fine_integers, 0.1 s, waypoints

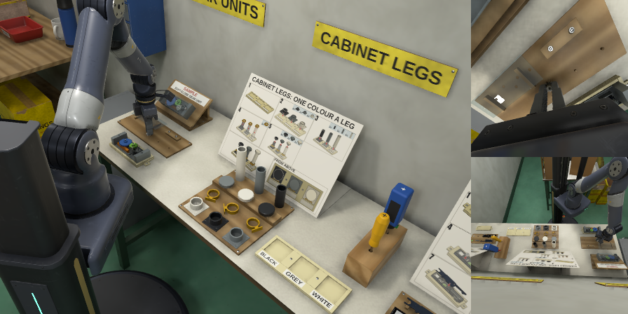R 484 -55 27, 0 0 -100, -87 -50 0, 11. Base. Camera -692 -472 877, 78 7 -62, 12 -99 4
48405,-5495,2689,27173,-15720,-61,1149,0,0,0

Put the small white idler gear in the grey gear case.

48398,-5505,3613,27251,-15599,-58,45,0,0,0
